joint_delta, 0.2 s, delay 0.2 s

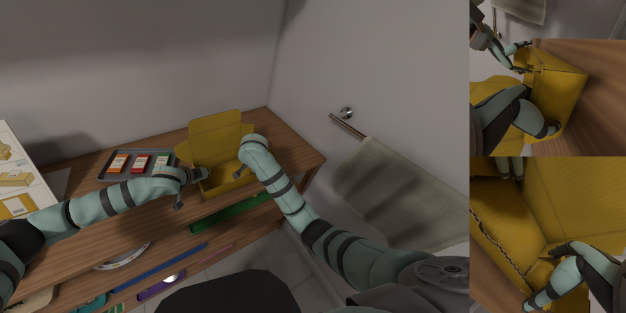R joints 30 12 -17 106 39 -125 49, 498 -186 912, -6 -37 -93, 98 16 -13, 81, tips 13 -9 103, 19 91 103, 3 90 105. L joints 57 37 -68 102 43 -55 15, 509 17 891, 53 11 -84, -25 97 -3, 21, tips 13 -23 104, 18 -58 105, 3 -56 105. Torso joints 292. Base. Head -13 43. Camera 114 -19 1420, 66 -17 -74, -23 -97 2

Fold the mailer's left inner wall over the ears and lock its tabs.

R501501495498496499499500t499500500i480497497m519497498 L414510545530340577513481t502479493i499516495m501508498 B500500500
